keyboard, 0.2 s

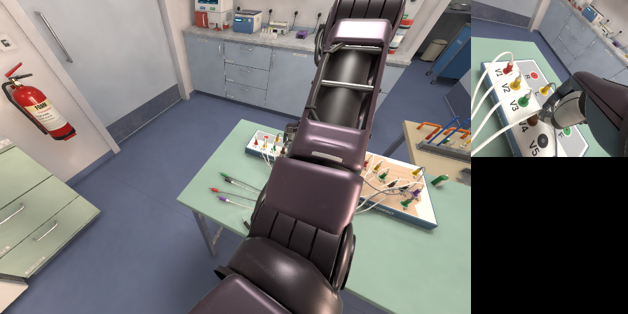R 199 471 505, -14 99 -1, -8 0 100, 0, tips 13 31 104, 14 47 105, 5 36 62, -8 34 55, -18 33 50. Base. Head -56 48. Camera 1412, 0 74 67, 100 0 0

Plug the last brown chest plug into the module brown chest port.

> f3 thumb 0 3 0 index -1 -2 0
